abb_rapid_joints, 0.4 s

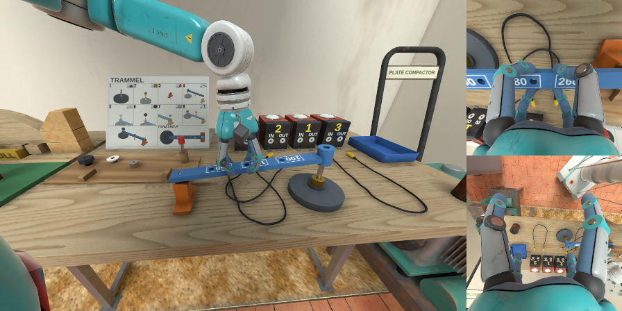R joints 96 66 -53 96 111 -115 -31, 421 -268 415, 0 0 -100, 0 100 0, 126, tips 0 -73 123, 72 0 123, 0 72 123, -72 0 123. L joints 78 62 -88 119 -98 67 -110, 399 217 95, 6 -7 -100, -99 8 -7, 42, tips 0 27 122, 27 0 122, 0 -28 122, -28 0 122. Torso joints 507. Base. Head 36 28. Camera 150 54 279, 71 52 -47, 59 -81 0
T_ROB_R: MoveAbsJ [95.7,65.7,-53.3,96.1,111.2,-115.5,-31.3], vmax, fine, tool0;
T_ROB_R: g_MoveTo 126.1;
T_ROB_R: Set_thumb [0.0,-72.6,123.2];
T_ROB_R: Set_index [72.4,0.0,123.3];
T_ROB_R: Set_middle [0.0,72.4,123.3];
T_ROB_R: Set_ring [-72.4,0.0,123.3];
T_ROB_L: MoveAbsJ [78.3,62.4,-88.1,119.0,-98.4,66.9,-110.4], vmax, fine, tool0;
T_ROB_L: g_MoveTo 41.7;
T_ROB_L: Set_thumb [0.0,26.9,121.8];
T_ROB_L: Set_index [27.1,0.0,122.3];
T_ROB_L: Set_middle [0.0,-28.2,122.0];
T_ROB_L: Set_ring [-27.8,0.0,122.5];
Set_torso [506.8];
Set_base [0.0,0.0,0.0];
Set_head [35.9,28.0];

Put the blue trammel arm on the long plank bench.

T_ROB_R: MoveAbsJ [95.7,65.7,-53.3,96.1,111.2,-115.4,-31.3], vmax, fine, tool0;
T_ROB_L: MoveAbsJ [78.6,60.0,-88.9,116.7,-97.4,69.0,-110.7], vmax, fine, tool0;
T_ROB_L: g_MoveTo 27.1;
T_ROB_L: Set_thumb [0.0,2.8,109.7];
T_ROB_L: Set_index [-8.9,-2.0,100.3];
T_ROB_L: Set_middle [2.0,6.8,102.0];
T_ROB_L: Set_ring [9.2,-2.0,99.4];
